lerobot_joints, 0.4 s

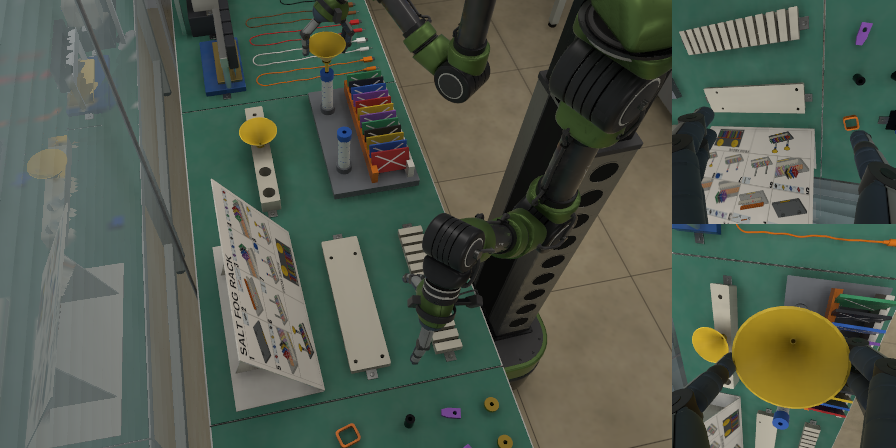R joints 54 -7 132 44 -96 131, 356 -442 252, 16 3 -99, -97 -18 -16, 82, tips 0 -52 145, 12 47 146, -12 48 146. L joints 24 -8 139 -16 -107 -132, 366 339 263, 10 -26 -96, 24 94 -23, 126, tips 0 75 145, 12 -74 147, -12 -74 147. Torso joints 733. Base. Camera 622 785 1299, -13 -55 -83, -97 24 0
{"right_j1.pos": 54.5, "right_j2.pos": -7.0, "right_j3.pos": 131.6, "right_j4.pos": 43.6, "right_j5.pos": -96.2, "right_j6.pos": 131.5, "right_grip.pos": 65, "right_thumb_x.pos": 0.0, "right_thumb_y.pos": -51.6, "right_thumb_z.pos": 145.1, "right_index_x.pos": 11.5, "right_index_y.pos": 46.6, "right_index_z.pos": 146.2, "right_middle_x.pos": -11.5, "right_middle_y.pos": 47.7, "right_middle_z.pos": 146.2, "left_j1.pos": 24.3, "left_j2.pos": -8.1, "left_j3.pos": 139.0, "left_j4.pos": -16.4, "left_j5.pos": -106.8, "left_j6.pos": -132.3, "left_grip.pos": 100, "left_thumb_x.pos": 0.0, "left_thumb_y.pos": 75.2, "left_thumb_z.pos": 145.4, "left_index_x.pos": 11.5, "left_index_y.pos": -74.1, "left_index_z.pos": 146.5, "left_middle_x.pos": -11.5, "left_middle_y.pos": -74.1, "left_middle_z.pos": 146.5, "t1.pos": 733.1, "forward.pos": 0.0, "left.pos": 0.0, "turn_left.pos": 0.0}

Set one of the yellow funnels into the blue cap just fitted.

{"right_j1.pos": 54.5, "right_j2.pos": -7.4, "right_j3.pos": 131.0, "right_j4.pos": 43.6, "right_j5.pos": -95.5, "right_j6.pos": 130.8, "right_grip.pos": 62, "right_thumb_x.pos": 0.0, "right_thumb_y.pos": -49.4, "right_thumb_z.pos": 145.2, "right_index_x.pos": 11.5, "right_index_y.pos": 44.6, "right_index_z.pos": 146.4, "right_middle_x.pos": -11.5, "right_middle_y.pos": 46.2, "right_middle_z.pos": 146.2, "left_j1.pos": 24.3, "left_j2.pos": -8.1, "left_j3.pos": 139.0, "left_j4.pos": -16.4, "left_j5.pos": -106.8, "left_j6.pos": -132.3, "left_grip.pos": 100, "left_thumb_x.pos": 0.0, "left_thumb_y.pos": 75.2, "left_thumb_z.pos": 145.4, "left_index_x.pos": 11.5, "left_index_y.pos": -74.1, "left_index_z.pos": 146.5, "left_middle_x.pos": -11.5, "left_middle_y.pos": -74.1, "left_middle_z.pos": 146.5, "t1.pos": 733.1, "forward.pos": -0.1, "left.pos": 0.0, "turn_left.pos": 0.0}
